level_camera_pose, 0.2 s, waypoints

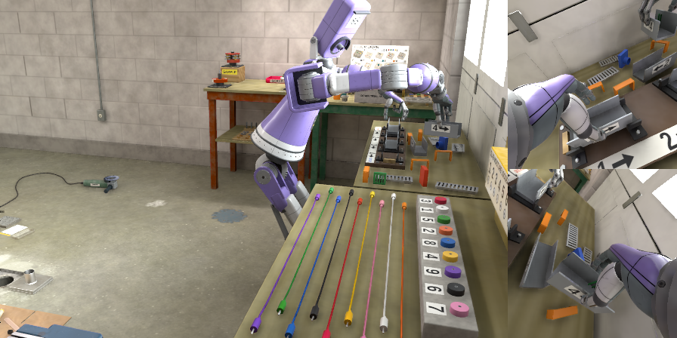R 803 460 2052, 17 98 -14, 61 1 80, 48, tips 14 14 124, 24 77 126, 7 77 125, -10 42 56. L 704 514 2422, -6 97 -24, -95 1 30, 66, tips 15 -5 125, 24 -86 126, 6 -86 126, -10 -41 59. Base. Camera 1499, 0 31 95, 100 0 0
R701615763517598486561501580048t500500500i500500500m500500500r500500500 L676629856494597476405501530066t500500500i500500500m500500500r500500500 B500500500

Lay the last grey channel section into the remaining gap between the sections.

R689611761512598483579501561033t501521496i499489499m500490498 L677623852490597479413501549069t500501500i500498500m500498500r500501506
